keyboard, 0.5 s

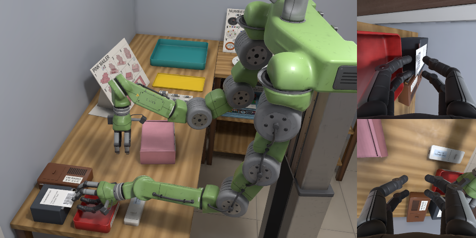R -187 899 1104, 0 99 -14, 4 -14 -99, 34, tips 18 -25 146, 18 25 147, -18 25 146, -18 -25 146. L -322 985 914, -93 36 10, -36 -93 4, 22, tips 19 20 146, 18 -18 147, -18 -18 147, -18 20 146. Base. Camera 1070, 2 57 82, 100 -3 0

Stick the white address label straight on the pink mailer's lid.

R> x1 L> a22 f3 w4 x16 thumb 0 -6 0 index 0 7 0 middle 0 8 0 ring 0 -7 0
